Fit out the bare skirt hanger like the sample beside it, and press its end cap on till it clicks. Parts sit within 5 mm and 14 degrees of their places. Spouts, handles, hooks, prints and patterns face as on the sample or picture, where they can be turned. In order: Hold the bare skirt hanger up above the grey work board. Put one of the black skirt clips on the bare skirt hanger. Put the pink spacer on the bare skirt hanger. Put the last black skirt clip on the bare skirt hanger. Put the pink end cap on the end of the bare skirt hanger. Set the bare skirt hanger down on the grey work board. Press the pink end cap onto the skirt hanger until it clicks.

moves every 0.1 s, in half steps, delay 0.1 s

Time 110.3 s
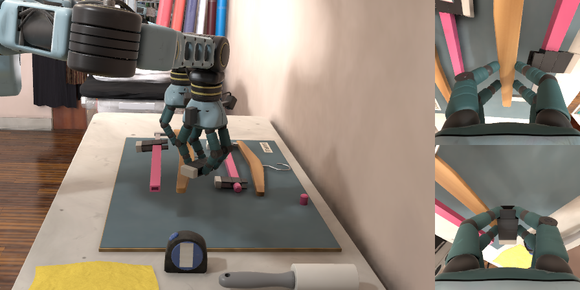C518 R496590497501600502568500427012t519486630i519515630m481521631r481480630e459523429 L484597563500600496402500480021t519518631i519481631m481483630r481516631e419531604

R408522416500594504500e399522427
R415530423500586502500e401526441
R431534442500570502500
R447534462500552502500 L498496502
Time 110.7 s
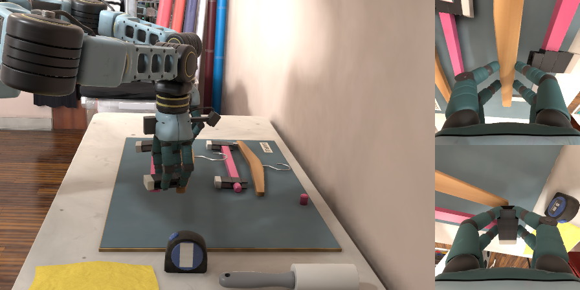C518 R482594483501600502523502403012t519486630i519515630m481521631r481480630e442527417 L484597563500600496402500480021t519518631i519481631m481483630r481516631e419532605

R468530482498530502500
R483524496
R494514501
hold
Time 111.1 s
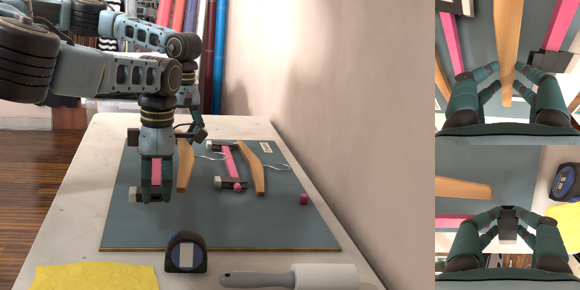C518 R478599481501600501510501401012t519486630i519515630m481521631r481480630e440528416 L485597563500600496402500480021t519518631i519481631m481483630r481516631e419532604

hold
hold
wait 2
R496498504
R495498507
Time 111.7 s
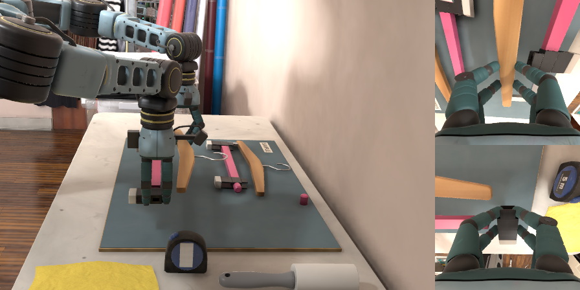C518 R478599481500600501510501401012t519486630i519515630m481521631r481480630e440528416 L485597563500600496402500480021t519518631i519481631m481483630r481516631e419532605

R495498509502502498500
R495498511
R495498513
R496498515
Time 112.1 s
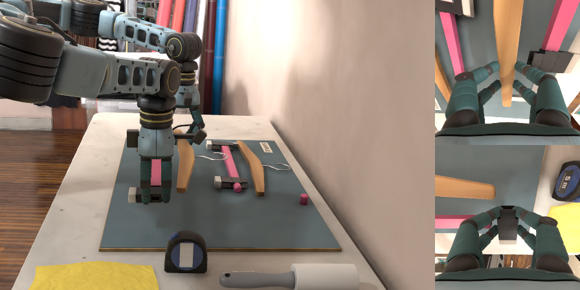C518 R477599483501600502509502400012t519486630i519515630m481521631r481480630e441527416 L485597563500600496402500480021t519518631i519481631m481483630r481516631e419532605

R496498515
R496498515
R496498515
R496498515
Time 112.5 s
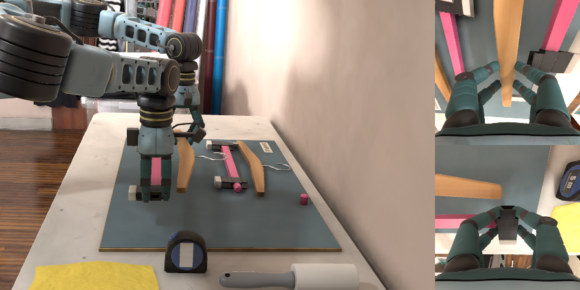C518 R477599485501600502509502400012t519486630i519515630m481521631r481480630e443527418 L485597563500600496402500480021t519518631i519481631m481483630r481516631e419532604

R498498514
R497498512
R498498514
R496498515
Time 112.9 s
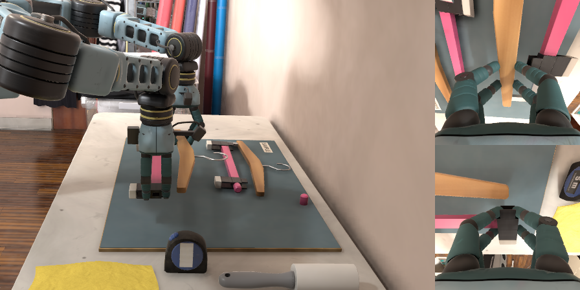C518 R477599488501600502509502400012t519486630i519515630m481521631r481480630e445527419 L485597563500600496402500480021t519518631i519481631m481483630r481516631e419532605

R496498515
R496498515
R496498515
R496498515
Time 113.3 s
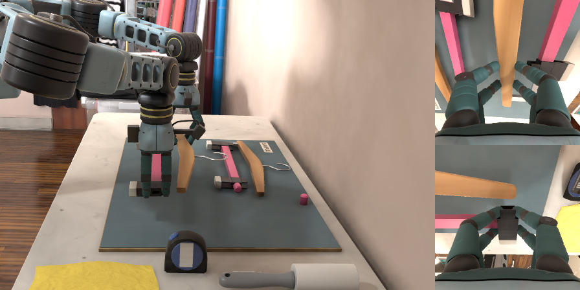C518 R477599490501600502509502400012t519486630i519515630m481521631r481480630e448527420 L485597563500600496402500480021t519518631i519481631m481483630r481516631e419532605

R497498512
R498498514
R498498514
R496498515
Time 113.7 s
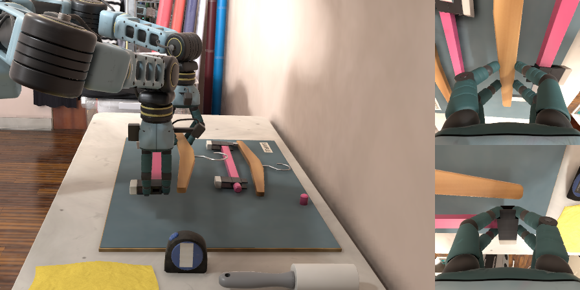C518 R477599492501600502509502400012t519486630i519515630m481521631r481480630e450527421 L485597563500600496402500480021t519518631i519481631m481483630r481516631e419532605

R496498515
R496498515
R498498514
R498498514
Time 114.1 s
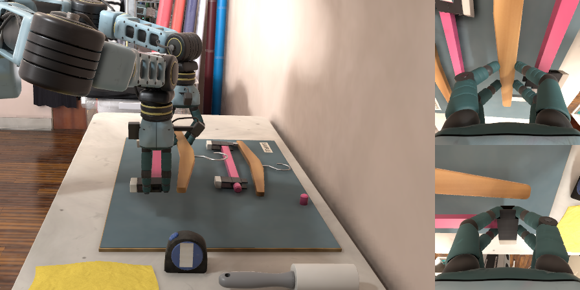C518 R477599495501600502509502400012t519486630i519515630m481521631r481480630e452526423 L485597563500600496402500480021t519518631i519481631m481483630r481516631e419532605

R498498514
R495498513
R496498515
R496498515
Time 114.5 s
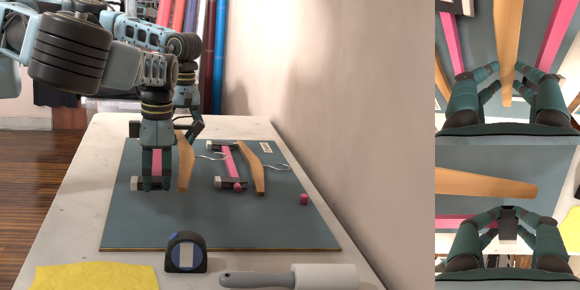C518 R476599497501600502509502400012t519486630i519515630m481521631r481480630e454526425 L485597563500600496402500480021t519518631i519481631m481483630r481516631e419532605

R496498515
R498498514
R498498514
R497498512
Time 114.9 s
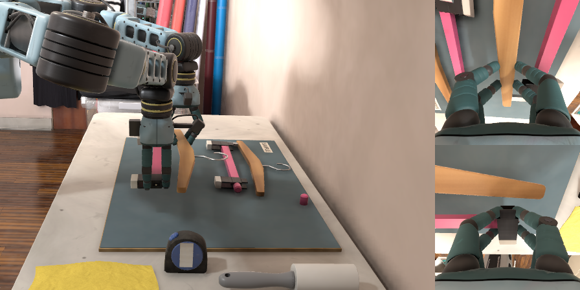C518 R476599499501600502509502400012t519486630i519515630m481521631r481480630e457526426 L485597563500600496402500480021t519518631i519481631m481483630r481516631e419532605

R495498513
hold
R497498506
Rt500510496i500482492m500480493r500518494
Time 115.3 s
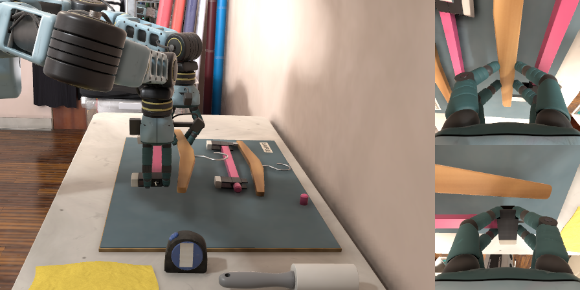C518 R476599501501600502509502400012t519486630i519515630m481521631r481480630e458526428 L485597563500600496402500480021t519518631i519481631m481483630r481516631e419532605

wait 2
Rt500506498i500489496m500488497r500511497
Rt500501499i500498499m500498499r500502499
Rt500498500i500502500m500502500r500498500
Rt500497500i500504500m500504500r500496500
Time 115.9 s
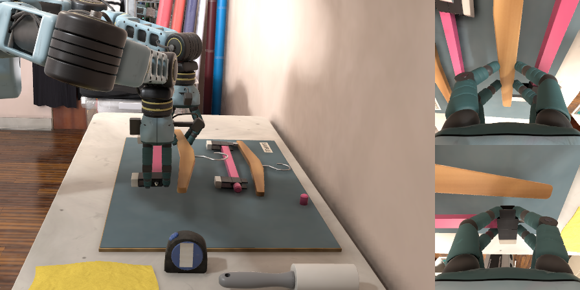C518 R476599501501600502509502400015t519485630i519516631m481522631r481478631e458526428 L485597563500600496402500480021t519518631i519481631m481483630r481516631e419532605

Rt500490500i500509500m500508500r500492500
Rt500486500i500513500m500511500r500489500
Rt500489500i500510500m500506500r500491500
Rt500495500i500505500m500501500r500495500
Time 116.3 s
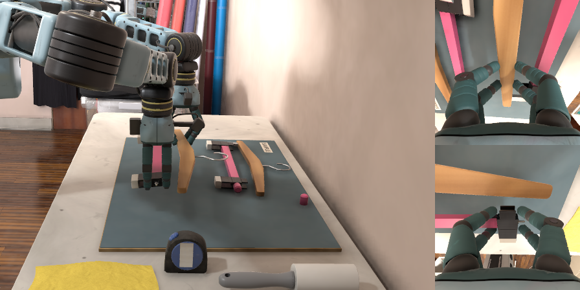C518 R476599501501600502509502400039t519472631i519527631m481531631r481469631e458526428 L485597563500600496402500480021t519518631i519481631m481483630r481516631e419532605

R496496500m500498500
R496488500
R500478500500496500500m500498500
R508466503498488502500
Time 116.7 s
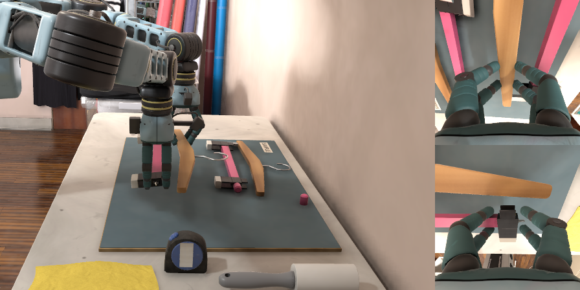C518 R476598501501600502510502401041t519471631i519528631m481529631r481468631e458526427 L485597563500600496402500480021t519518631i519481631m481483630r481516631e419532605

R525462505499476506500m500499500
R544464513497456512500r500501500
R564474517494438517500r500503500e548480549 Le500500500
R581484521490422521500r500504500
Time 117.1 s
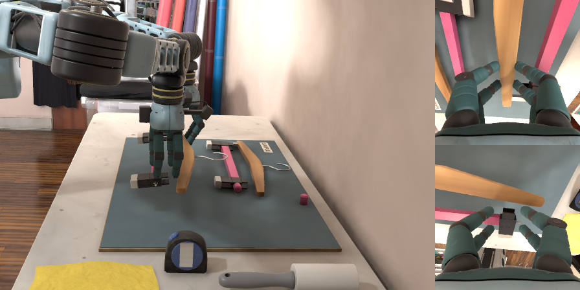C518 R482592502495600500531502405041t519471631i519528631m481529631r481468631e462524431 L484597563500600496402500480021t519518631i519481631m481483630r481516631e419532605

R591492524486412522500
R596496525482406522500
R596498527480404518500
R596500527478402515500
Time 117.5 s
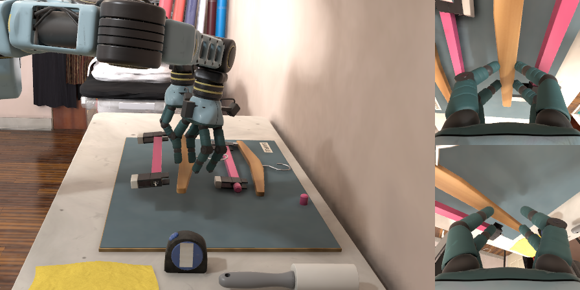C518 R499591506485598485575502434041t519471631i519528631m481529631r481471631e473521448 L485597563500600496402500480021t519518631i519481631m481483630r481516631e419531605

R594500527475402511500
R594502527473402507500
R592504528472404503500e525498612
R592506526472404499500e516498601
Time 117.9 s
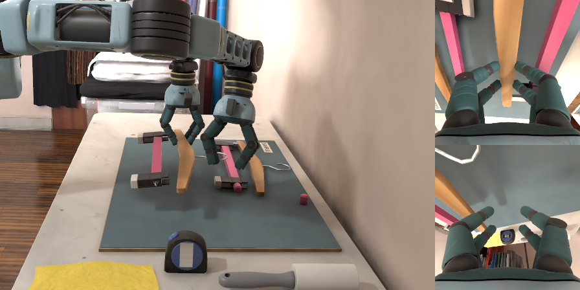C518 R516592511493593464599502485041t519471631i519528631m481529631r481471631e480521467 L485597563500600496402500480021t519518631i519481631m481483630r481516631e419531605

R591506524471402495500
R591508524473402491500
R591508524474402487500
R591510522476402483500
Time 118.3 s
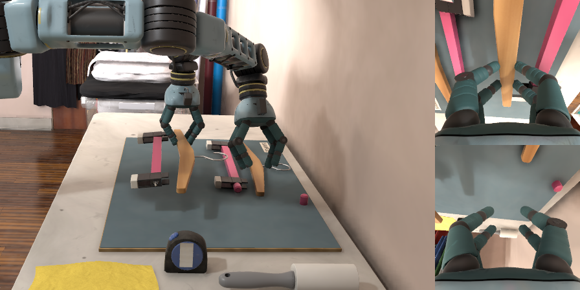C518 R532593515519586453591501540041t519471631i519528631m481529631r481471631e481521480 L485597563500600496402500480021t519518631i519481631m481483630r481516631e419531605

R591512520477402478500
R591512520479402476500
R585514518483406476500
R572514516487418477500
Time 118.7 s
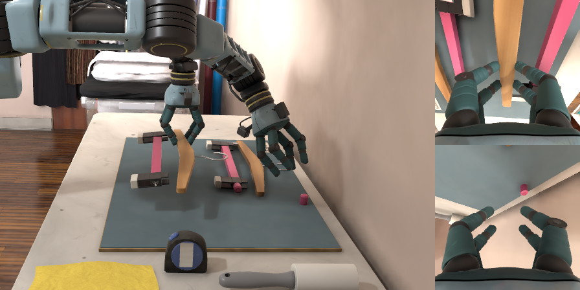C518 R549595518553576463556501583041t519471631i519528631m481529631r481471631e481521480 L485597563500600496402500480021t519518631i519481631m481483630r481516631e419531605

R556516514492434481500
R535514510496456486500
R519512506499474492500
hold
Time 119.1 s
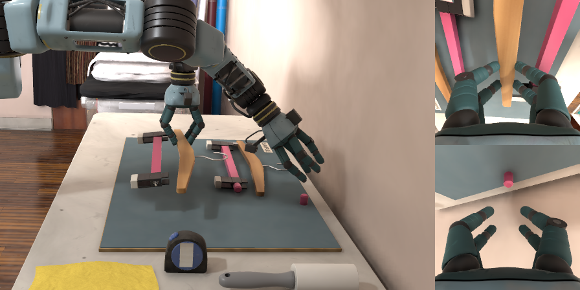C518 R558597520569570479528501596041t519471631i519528631m481529631r481471631e481522476 L485597563500600496402500480021t519518631i519481631m481483630r481516631e419531605

hold
hold
hold
R496508498t500504500i500496500m500495500r500505500
R496518498
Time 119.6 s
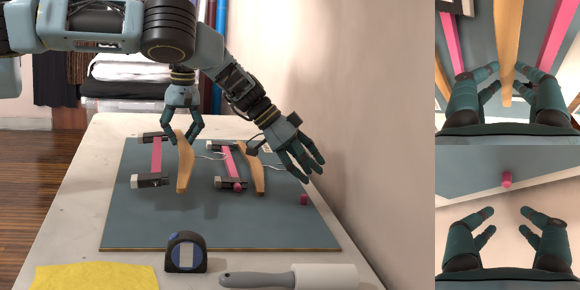C518 R558598521569569481527500596041t519471631i519528631m481528631r481471631e481523476 L485597563500600496402500480021t519518631i519481631m481483630r481516631e419531605

R496534498t500504500i500496500
R496546500i500497500m500497500r500503500
R496552500t500505499i500492498m500492498r500508498
R496550500500498500500t500501500i500498500m500497500r500503500
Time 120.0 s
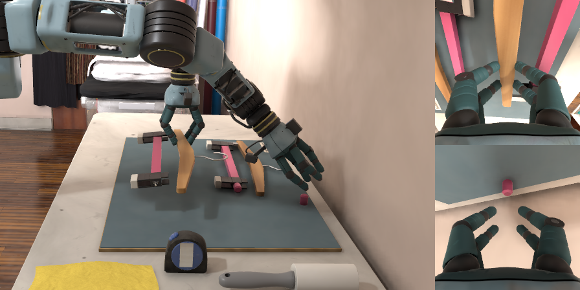C518 R558604520569570481527500596032t519476631i519524631m481523631r481477631e481527478 L485597563500600496402500480021t519518631i519481631m481483630r481516631e419531605

R496538500t500504499i500493498m500493498r500507498
R496526500t500499501i500503501m500504501r500496501
Rm500504501r500496501
hold
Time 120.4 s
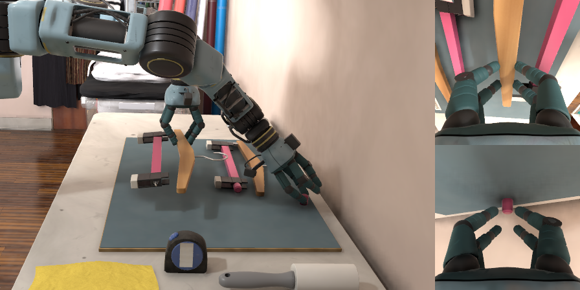C518 R558611520569570481526500597026t519478630i519520630m481520630r481480630e481530480 L485597563500600496402500480021t519518631i519481631m481483630r481516631e419531605

R498498500
hold
hold
R496498500t500505500i500496500m500495500r500505500
R496500500
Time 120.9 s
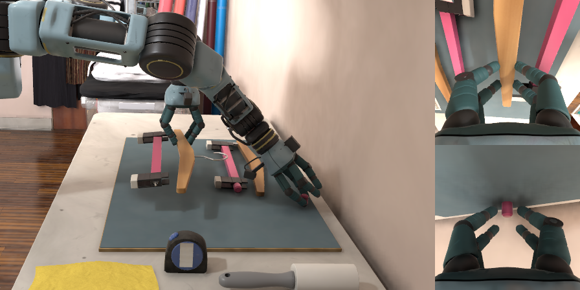C518 R558612520569570481526500597029t519478631i519523631m481522631r481477631e481530480 L485597563500600496402500480021t519518631i519481631m481483630r481516631e419531605

Rt500505500i500496500m500495500r500505500
Rt500505500i500496500m500495500r500505500
Rt500505500i500496500m500495500r500505500
Rt500505500i500496500m500495500r500505500
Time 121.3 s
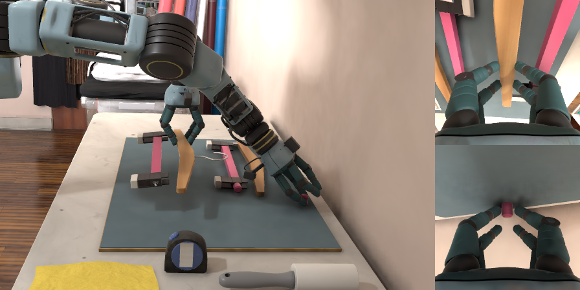C518 R558612520569570481526500597017t519484631i519518631m481516631r481484631e481530480 L485597563500600496402500480021t519518631i519481631m481483630r481516631e419531605

Rt500505500i500496500m500495500r500505500
Rt500500499i500501500m500495500r500505500
Rt500499500m500495500r500505500
Rm500495500r500505500
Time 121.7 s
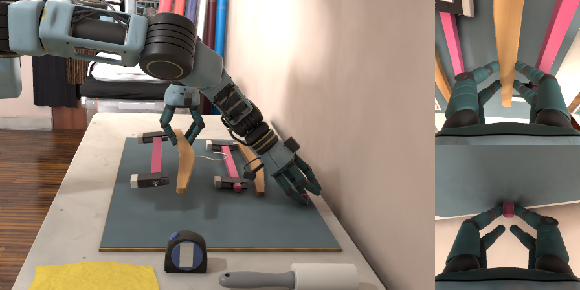C518 R558612521569570481526500597017t519486631i519518631m481511631r481489631e481530480 L485597563500600496402500480021t519518631i519481631m481483630r481516631e419531605

Rm500495500r500505500
Rm500495500r500505500
Rt500504499i500495499m500496499r500503499
Rt500508497i500490497m500492496r500508496
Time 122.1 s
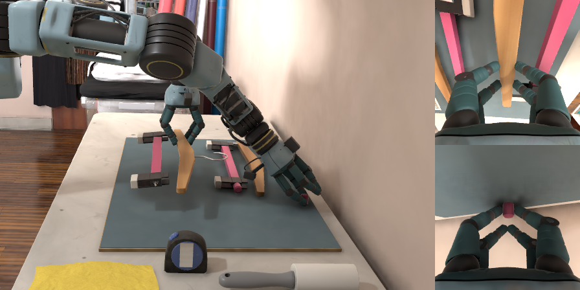C518 R558612520569570481526500597016t519485631i519518631m481507632r481493632e481530480 L485597563500600496402500480021t519518631i519481631m481483630r481516631e419531605

Rt500504499i500498500m500497499r500503499
Ri500496499m500494498r500506498
Rt500505498i500491497m500490496r500510496
Rt500508497i500486494m500486493r500514493
